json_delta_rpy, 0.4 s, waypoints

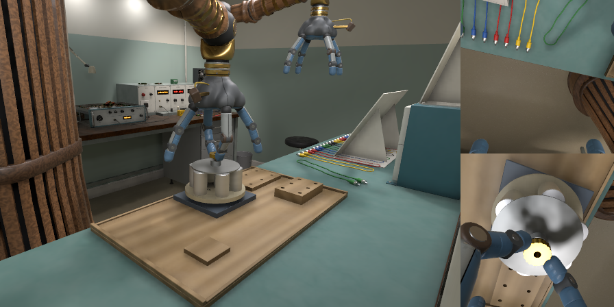R 472 -120 137, 0 0 -100, -46 89 1, 26, tips 0 -23 178, 116 0 177, 1 23 178, -116 0 177. L 777 326 338, 0 0 -100, 37 -93 0, 195, tips 0 110 179, 110 0 179, 0 -110 179, -110 0 179. Camera 548 -838 330, -5 96 -26, 100 6 3

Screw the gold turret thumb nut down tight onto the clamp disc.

{"right": {"position": {"x": -0.2, "y": 0.4, "z": -0.5}, "rotation": {"roll": -0.2, "pitch": 0.0, "yaw": -50.4}, "grip": 0.06, "thumb": {"thumb_x": 0.0, "thumb_y": 8.8, "thumb_z": -4.7}, "index": {"index_x": -0.1, "index_y": 0.0, "index_z": 0.1}, "middle": {"middle_x": -1.7, "middle_y": -13.2, "middle_z": -6.3}, "ring": {"ring_x": 0.4, "ring_y": 0.0, "ring_z": 0.2}}}
